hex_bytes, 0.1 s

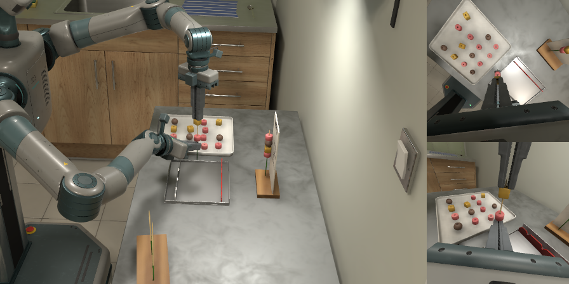R -29 944 1545, 56 43 70, 78 -1 -62, 2. L -26 830 1549, 1 100 -1, 79 -1 -61, 6. Base. Camera 1005, 2 51 86, 100 -3 0

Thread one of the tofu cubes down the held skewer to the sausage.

800800800800800800FFF800801817800800800EF9800800800
